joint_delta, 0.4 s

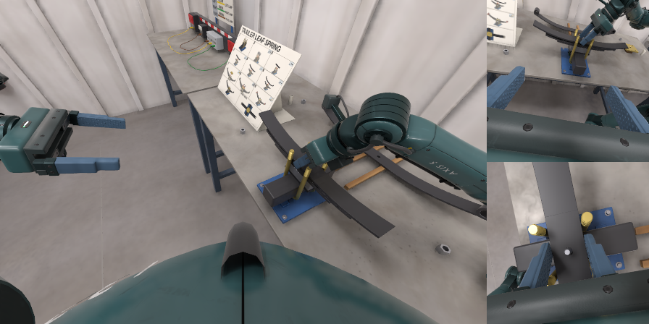R joints 53 52 -52 130 -120 88 39, 428 -162 133, 41 22 -88, 46 -89 0, 44. L joints 6 43 25 126 -69 85 -33, 362 230 257, 30 -89 -34, -94 -33 4, 110. Torso joints 407. Base. Head 0 48. Camera 109 0 483, 67 0 -74, 0 -100 0

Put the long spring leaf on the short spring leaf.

R497501499501495497500490 L499500501500500500500500 E500499
